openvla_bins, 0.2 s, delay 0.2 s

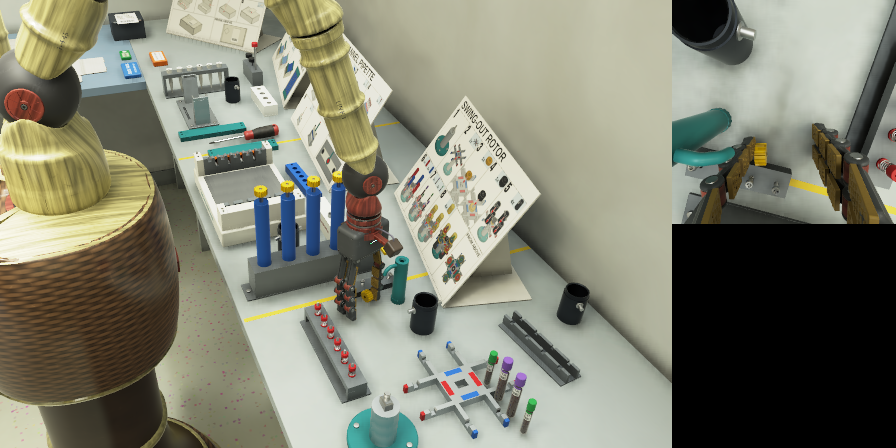R 50 149 1263, 0 85 53, -74 36 -57, 66. Base. Camera 886, 3 -81 -59

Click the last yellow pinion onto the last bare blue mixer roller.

128 127 128 128 128 128 128 128 128 128
